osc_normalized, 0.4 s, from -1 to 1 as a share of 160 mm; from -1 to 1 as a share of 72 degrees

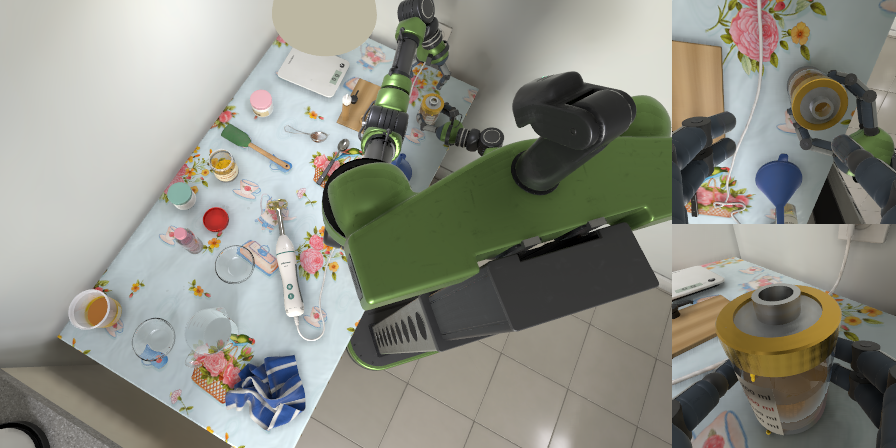R 536 -216 52, 92 16 -34, 17 -98 0, 64, tips 0 -40 145, 12 41 146, -12 40 146. L 577 -177 182, -11 0 -99, -63 -78 6, 76, tips 0 47 145, 12 -46 147, -12 -46 147. Base. Camera -118 350 1264, 28 -11 -95, -28 -96 3

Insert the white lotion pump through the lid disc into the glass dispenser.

[0.000, 0.000, 0.000, 0.000, 0.000, 0.000, 0.22, 0.000, 0.000, 0.000, 0.000, 0.000, 0.000, 0.000, 0.000, 0.000, 0.062, 0.272, 0.186, 0.011, -0.026, 0.221, -0.21, 0.000, 0.000, 0.000, 0.000, 0.000, 0.000, 0.000, 0.000, 0.000, 0.000, 0.000, 0.000]
